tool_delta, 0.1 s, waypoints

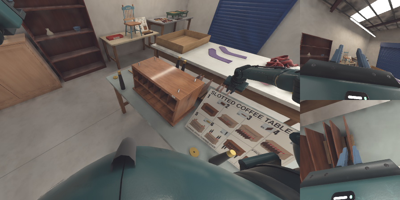R 560 480 529, 32 90 28, 65 0 -76, 16. L -346 -18 356, -8 -45 89, 100 0 9, 42. Base. Head -11 47. Camera 649, 0 73 68, 100 0 0

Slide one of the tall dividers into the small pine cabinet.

R500500504500500500500 L500500500500500500500 B500500500
